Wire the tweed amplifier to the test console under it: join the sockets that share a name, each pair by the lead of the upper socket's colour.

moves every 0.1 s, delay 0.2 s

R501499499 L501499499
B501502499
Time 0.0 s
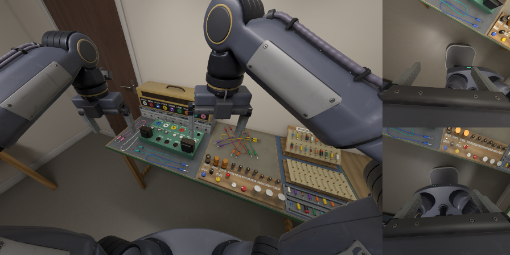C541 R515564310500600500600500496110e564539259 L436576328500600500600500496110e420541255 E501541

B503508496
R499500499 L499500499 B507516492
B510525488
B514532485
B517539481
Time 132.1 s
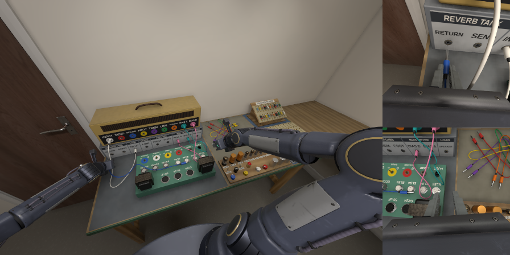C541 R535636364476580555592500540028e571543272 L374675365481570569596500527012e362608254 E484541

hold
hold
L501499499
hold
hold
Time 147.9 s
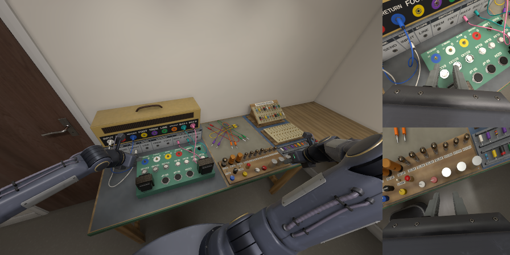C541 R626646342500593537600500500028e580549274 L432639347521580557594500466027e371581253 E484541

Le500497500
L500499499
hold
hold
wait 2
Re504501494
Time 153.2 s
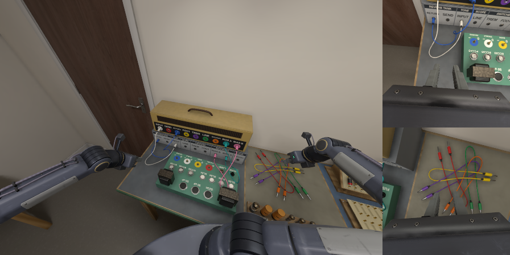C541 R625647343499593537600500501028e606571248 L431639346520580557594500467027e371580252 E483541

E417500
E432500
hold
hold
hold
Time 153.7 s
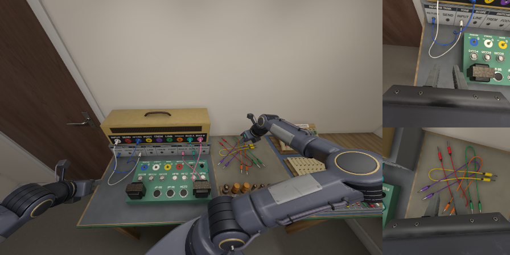C541 R575647381486593534593500537028e591571286 L393639314498580560600500503027e370580205 E462541

hold
hold
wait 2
R497506508501499500500 L490502499500502500500
R494513519503498501500 L479504499500505500500
R491520531505496502500 L467507500500507500500
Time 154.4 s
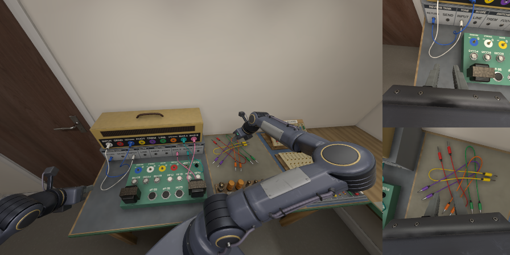C541 R569647384485593534591500541028e589571289 L389640310496580560600500506027e371580201 E460541

R489525537506495503500 L459508500500508500500
R487527541506495503500 L455509500500509500500e486538496
R487528543506495503500 L453510500500510500500
R487528542506495503500e502541534 L453510500500510501500
R488528542507496503500e500544531 L454509499500510501500
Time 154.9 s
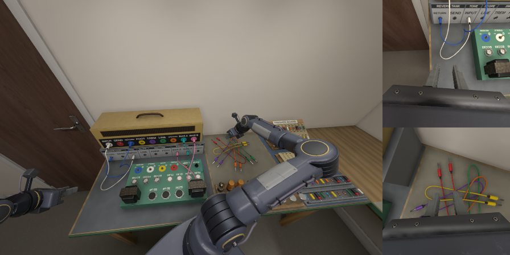C541 R563660404477588541588501548028e593584304 L368644311506580560600499491027e365595197 E460541

R489528540506496503500 L453509499500510501500
R490525535505496503500 L453509500500510501500
R494521522504497502500 L456509500500509500500
R498517509 L461508499500508500500
R500508501 L471505498500506501500
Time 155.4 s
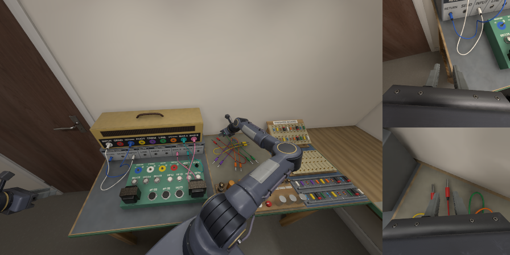C541 R557676425468583547583501555028e592606322 L343649312517580558596500473027e361610204 E460541

L481503499500504501500
R501499499 L491501499
hold
hold
hold
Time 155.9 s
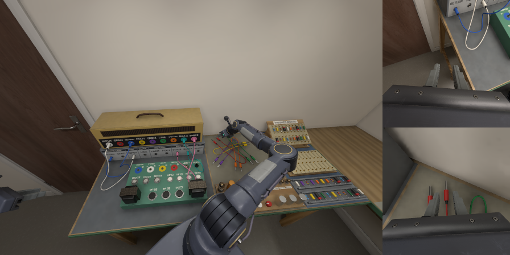C541 R557679426468582547583500556028e591611324 L332652312522580556593499464027e360614213 E460541

R498507501500503500500
R496517502500505500500
R496522501
R498523500
R500518499501501500500
R500511499e501511500
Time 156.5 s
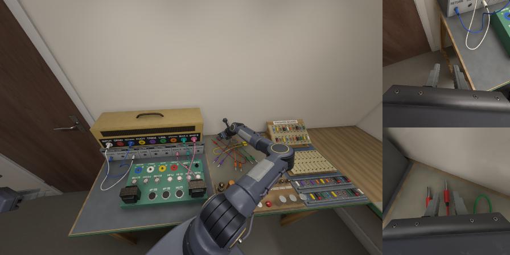C541 R556686427470582549585500552028e590613326 L331652312521580556594500465027e360614213 E460541

R501505499e501508500 Le500505501
R501501499 L500500499
hold
R500499499500500500472
hold
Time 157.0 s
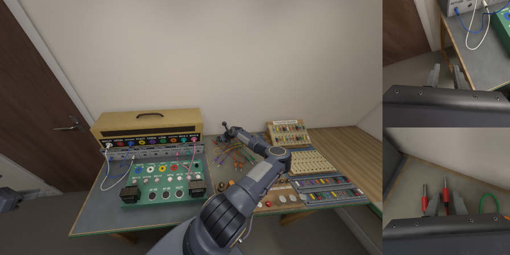C541 R556692427471582550586499551028e590617326 L331652312521580556594500465027e360616213 E460541

hold
hold
hold
hold
hold
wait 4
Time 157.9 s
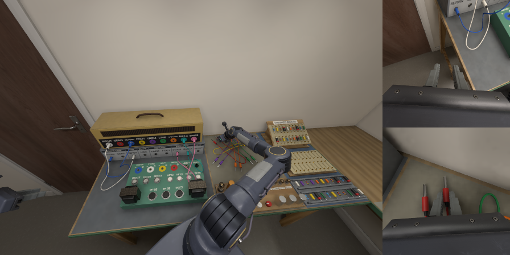C541 R556692427471582549586500551013e590617326 L331652312521580556594500465027e360616213 E460541

hold
R502488496500499500500
R505476493500498500500
R507463490500498500500
R507454488500498501500
R506449489501500501500e506473483
R504448490501502501500e503471484
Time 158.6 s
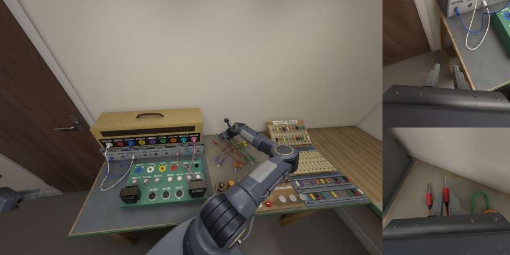C541 R558680424470582549585500553013e592611323 L331652312521580556594500465027e360616213 E460541

R502447491502503501500e501469484
R501446491502504501500e499469484
R501445491502504502500e497469484
R501446492502504502500e494469484
R501447492502505501500e493470485
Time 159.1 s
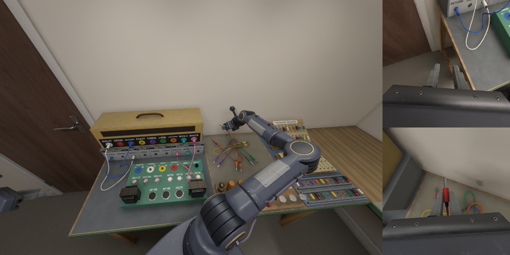C541 R560651419471580553587500549013e594594313 L331652312521580556594500465027e360616213 E460541

R500447492503505501500e492472485
R500446492503505501500e491473485
R501446493503506502500
R501445493503506502500
R501447494504505502500
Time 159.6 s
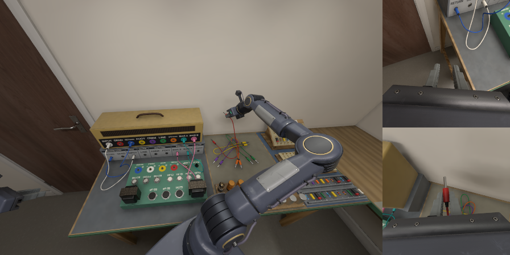C541 R560622415474577559592500540013e589578304 L331652312521580556594500465027e360616213 E460541

R502445494504505502500
R502446494505506501500e489483489
R502445495506506501500e489484490
R502446495506506502500
R502446496506506502500
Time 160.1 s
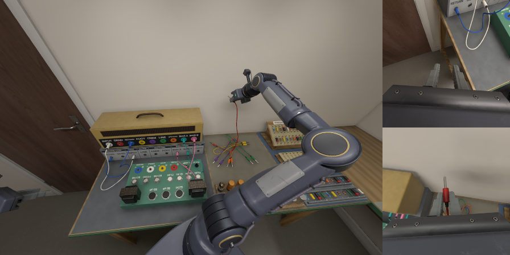C541 R560592412479571568595499530013e583566297 L331652312521580556594500465027e360616213 E460541

R502445496507506502500e494494499
R502446497507505502500e502504505
R504446497507506502500e501504509
R504444497508506502500e493496507
R503446496508506501500e485488503
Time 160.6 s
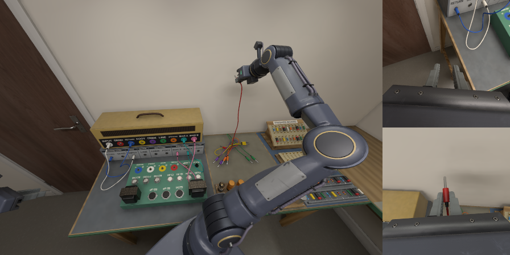C541 R561562411485561578598500519013e579561295 L331652312521580556594500465027e360616213 E460541

R502448496507506501500
R502453497507505501500
R503465497505504500500
R503476498504503500500
R501488498
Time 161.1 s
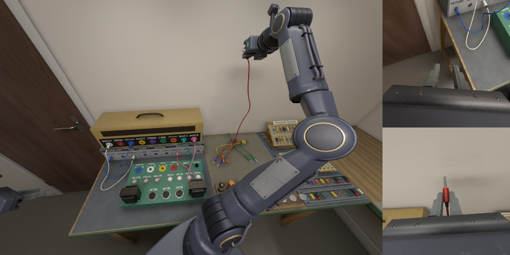C541 R563535409492550586600500509013e572556298 L331652312521580556594500465027e360616213 E460541

hold
hold
R501500499
hold
hold
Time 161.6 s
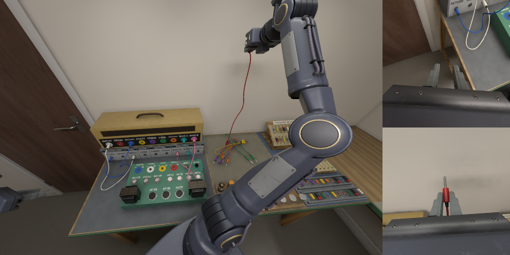C541 R563531409494548587600500507013e569554298 L331652312521580556594500465027e360616213 E460541

hold
hold
hold
hold
hold
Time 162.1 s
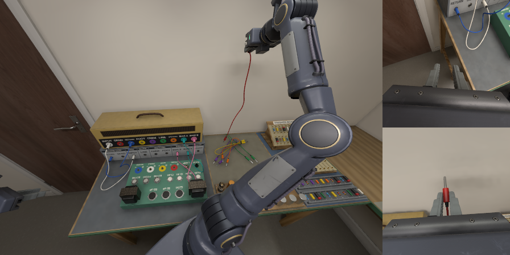C541 R563531409494548587600500507013e569554298 L331652312521580556594500465027e360616213 E460541

hold
hold
hold
hold
hold
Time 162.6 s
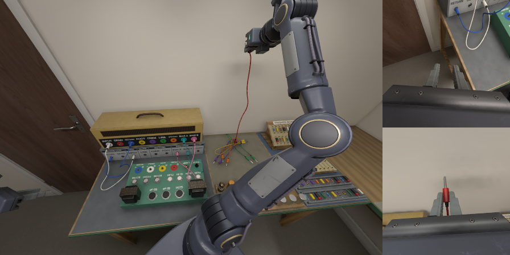C541 R563531409494548587600500507013e569554298 L331652312521580556594500465027e360616213 E460541

hold
hold
hold
hold
hold
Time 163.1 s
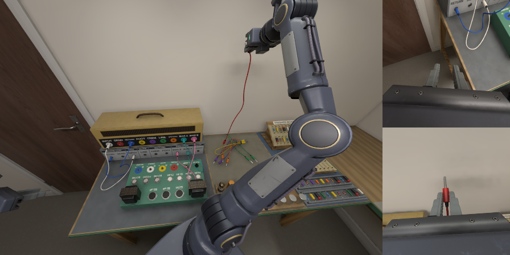C541 R563531409494548587600500507013e569554298 L331652312521580556594500465027e360616213 E460541

hold
hold
hold
hold
hold
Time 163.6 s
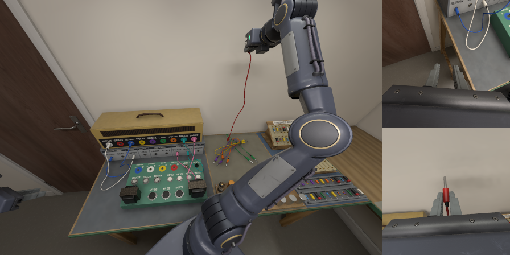C541 R563531409494548587600500507013e569554298 L331652312521580556594500465027e360616213 E460541

hold
hold
hold
hold
hold
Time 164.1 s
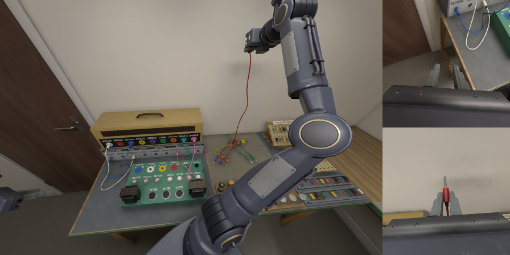C541 R563531409494548587600500507013e569554298 L331652312521580556594500465027e360616213 E460541

hold
hold
hold
hold
hold
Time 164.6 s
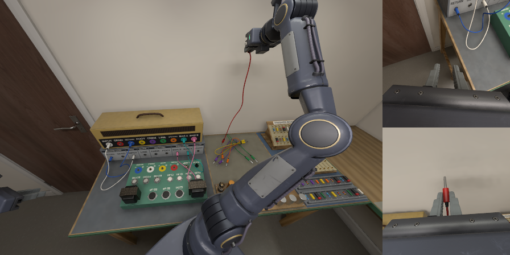C541 R563531409494548587600500507013e569554298 L331652312521580556594500465027e360616213 E460541

hold
hold
hold
hold
hold
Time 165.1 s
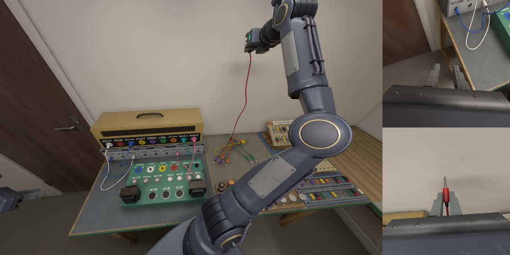C541 R563531409494548587600500507013e569554298 L331652312521580556594500465027e360616213 E460541

hold
hold
hold
hold
hold
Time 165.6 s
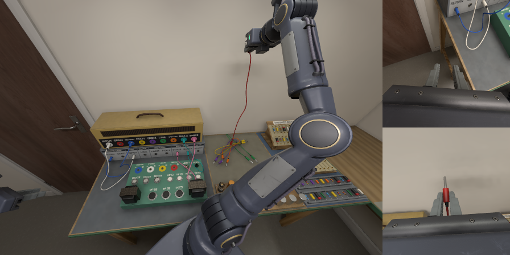C541 R563531409494548587600500507013e569554298 L331652312521580556594500465027e360616213 E460541

hold
hold
hold
hold
hold
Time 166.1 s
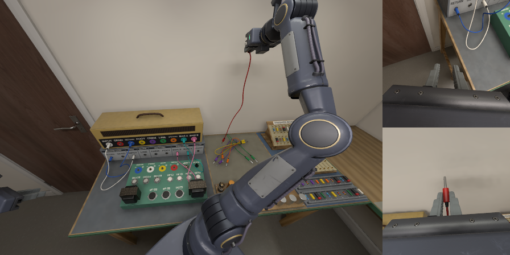C541 R563531409494548587600500507013e569554298 L331652312521580556594500465027e360616213 E460541

hold
hold
hold
hold
hold
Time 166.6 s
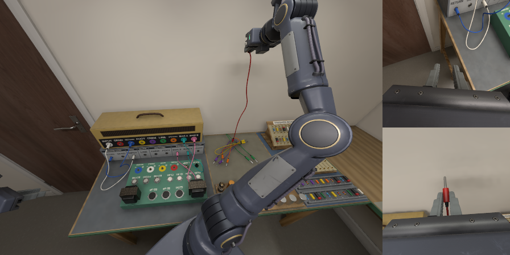C541 R563531409494548587600500507013e569554298 L331652312521580556594500465027e360616213 E460541

hold
hold
hold
hold
hold
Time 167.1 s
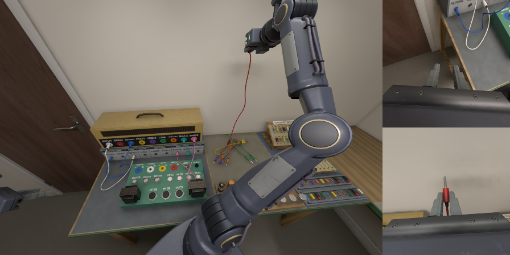C541 R563531409494548587600500507013e569554298 L331652312521580556594500465027e360616213 E460541

hold
hold
hold
hold
hold
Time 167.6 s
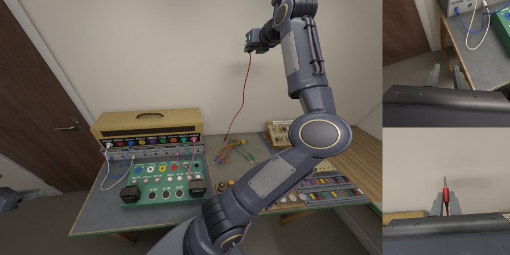C541 R563531409494548587600500507013e569554298 L331652312521580556594500465027e360616213 E460541

hold
hold
hold
hold
hold
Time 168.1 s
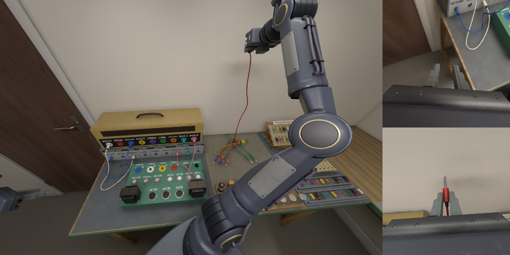C541 R563531409494548587600500507013e569554298 L331652312521580556594500465027e360616213 E460541

hold
hold
hold
hold
hold
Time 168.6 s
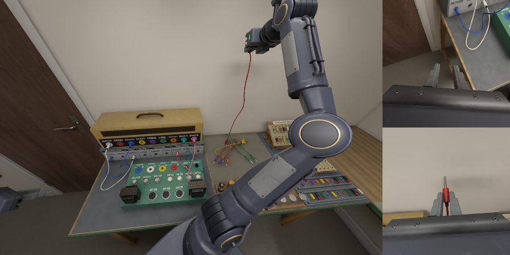C541 R563531409494548587600500507013e569554298 L331652312521580556594500465027e360616213 E460541

hold
hold
hold
hold
hold
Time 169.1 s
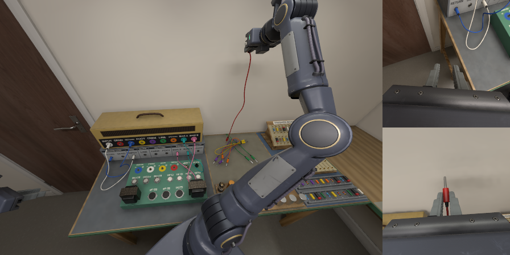C541 R563531409494548587600500507013e569554298 L331652312521580556594500465027e360616213 E460541

hold
hold
hold
hold
hold
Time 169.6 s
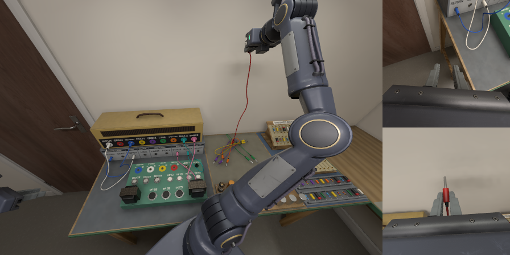C541 R563531409494548587600500507013e569554298 L331652312521580556594500465027e360616213 E460541

hold
hold
hold
hold
hold
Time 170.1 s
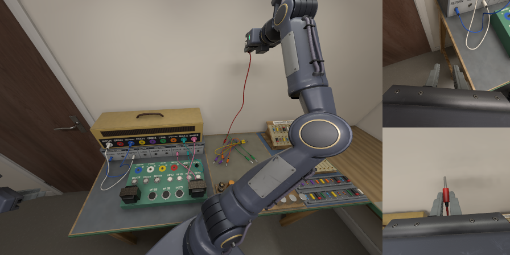C541 R563531409494548587600500507013e569554298 L331652312521580556594500465027e360616213 E460541

hold
hold
hold
hold
hold
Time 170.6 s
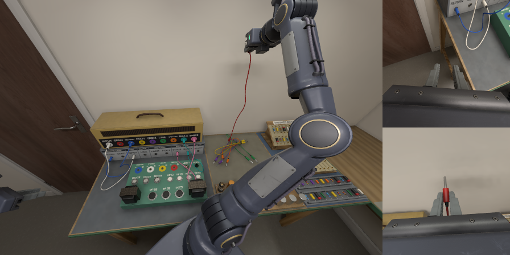C541 R563531409494548587600500507013e569554298 L331652312521580556594500465027e360616213 E460541

hold
hold
hold
hold
hold
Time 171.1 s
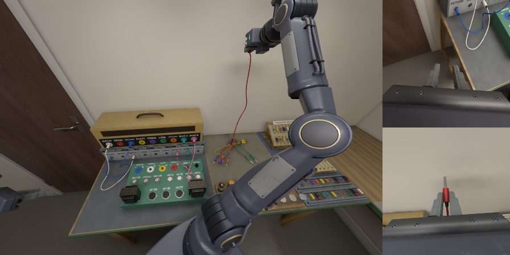C541 R563531409494548587600500507013e569554298 L331652312521580556594500465027e360616213 E460541

hold
hold
hold
hold
hold
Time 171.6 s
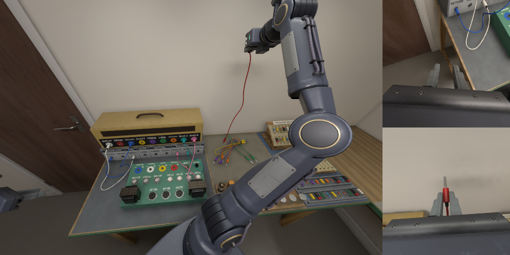C541 R563531409494548587600500507013e569554298 L331652312521580556594500465027e360616213 E460541

hold
hold
hold
hold
hold
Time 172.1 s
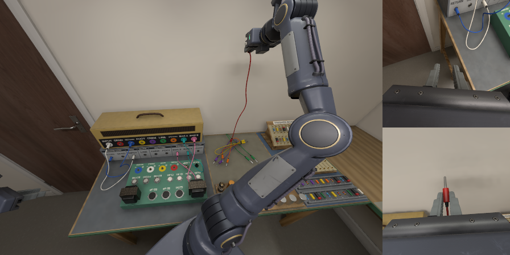C541 R563531409494548587600500507013e569554298 L331652312521580556594500465027e360616213 E460541

hold
hold
hold
hold
hold
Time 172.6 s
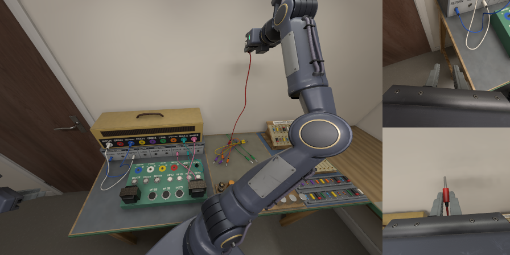C541 R563531409494548587600500507013e569554298 L331652312521580556594500465027e360616213 E460541

hold
hold
hold
hold
hold
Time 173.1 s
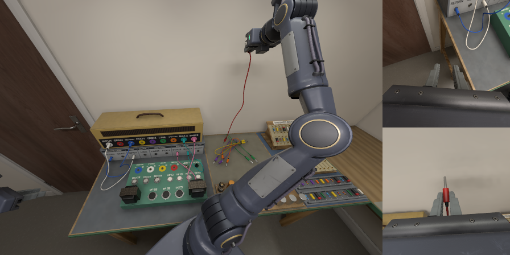C541 R563531409494548587600500507013e569554298 L331652312521580556594500465027e360616213 E460541

hold
hold
hold
hold
Re506507508
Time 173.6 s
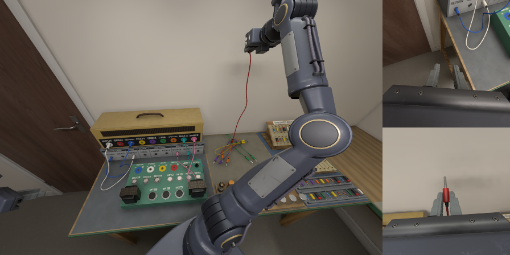C541 R563531409494548587600500507013e569554298 L331652312521580556594500465027e360616213 E460541

Re511513514
Re511515517
Re509515518
Re507516520
Re505515521
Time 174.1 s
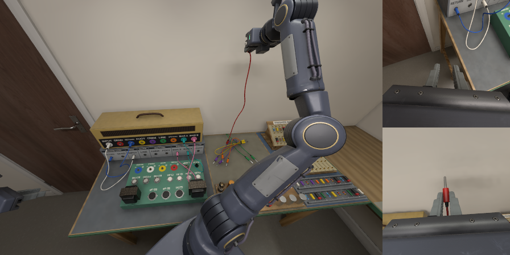C541 R563531409494548587600500507013e572558303 L331652312521580556594500465027e360615213 E460541

Re503515522
Re500514522
Re498514522
Re496513522
Re495510518
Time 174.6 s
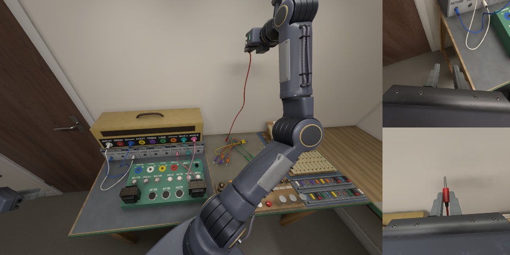C541 R563531409493548587600500507013e575567314 L331652312521580556594500465027e360615213 E460541

hold
hold
hold
hold
hold
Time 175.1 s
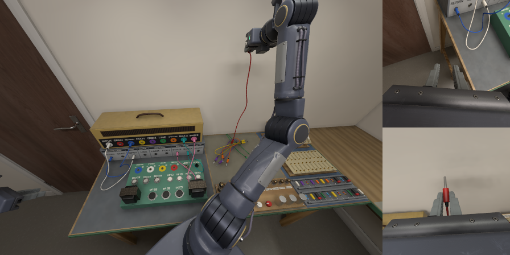C541 R563531409494548587600500507013e574571321 L331652312521580556594500465027e360615213 E460541

hold
hold
hold
hold
R499499498
